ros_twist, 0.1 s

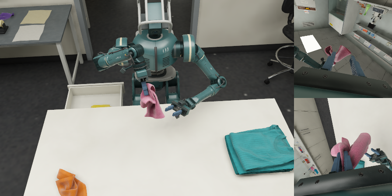R 565 -69 1279, 46 17 -87, -87 -12 -48, 9. L 490 65 1043, 64 -65 41, 70 71 1, 45. Base. Camera 1593 -52 2281, -70 -1 -71, 3 100 -4

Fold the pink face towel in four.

right_twist: {linear: {x: 0.001, y: 0.000, z: 0.004}, angular: {x: -0.01, y: 0.00, z: -0.35}}
right_gripper: {position: 0.005}
left_twist: {linear: {x: 0.018, y: -0.019, z: -0.002}, angular: {x: -0.09, y: -0.11, z: 0.14}}
left_gripper: {position: 0.045}
cmd_vel: {linear: {x: 0.000, y: 0.000}, angular: {z: 0.00}}
